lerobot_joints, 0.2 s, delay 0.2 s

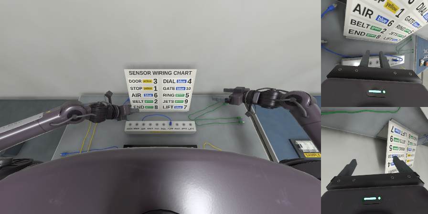R joints -22 63 20 105 -52 10 57, 492 -347 207, 58 55 -60, -60 79 14, 110. L joints 22 78 -52 131 -30 -17 -60, 405 147 165, 43 -51 -74, -8 -84 53, 28. Torso joints 874. Base. Head 0 60. Camera 120 -1 708, 50 0 -87, 0 -100 0
{"right_j1.pos": -22.5, "right_j2.pos": 62.7, "right_j3.pos": 19.7, "right_j4.pos": 105.1, "right_j5.pos": -52.0, "right_j6.pos": 10.4, "right_j7.pos": 56.8, "right_grip.pos": 100, "left_j1.pos": 22.1, "left_j2.pos": 77.9, "left_j3.pos": -52.4, "left_j4.pos": 131.0, "left_j5.pos": -29.8, "left_j6.pos": -17.1, "left_j7.pos": -60.2, "left_grip.pos": 25, "t1.pos": 874.3, "forward.pos": 0.0, "left.pos": 0.0, "turn_left.pos": 0.0, "pan.pos": 0.1, "tilt.pos": 60.2}

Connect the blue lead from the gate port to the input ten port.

{"right_j1.pos": -22.5, "right_j2.pos": 62.7, "right_j3.pos": 19.7, "right_j4.pos": 105.1, "right_j5.pos": -52.0, "right_j6.pos": 10.4, "right_j7.pos": 56.8, "right_grip.pos": 100, "left_j1.pos": 23.2, "left_j2.pos": 79.6, "left_j3.pos": -48.9, "left_j4.pos": 123.7, "left_j5.pos": -33.8, "left_j6.pos": -8.4, "left_j7.pos": -36.5, "left_grip.pos": 25, "t1.pos": 874.3, "forward.pos": -0.1, "left.pos": 0.2, "turn_left.pos": 0.0, "pan.pos": 0.0, "tilt.pos": 60.2}
